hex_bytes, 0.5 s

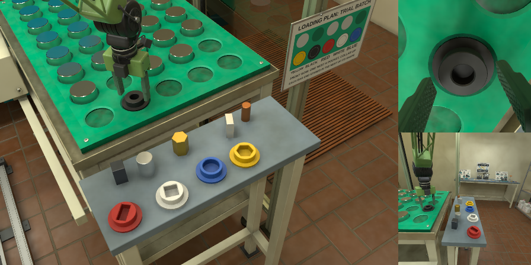R -210 692 818, 0 100 0, 94 0 -34, 71. Base. Camera 755, -3 72 69, 100 4 0

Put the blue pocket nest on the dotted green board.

5A9C9071B80080080051B800800800
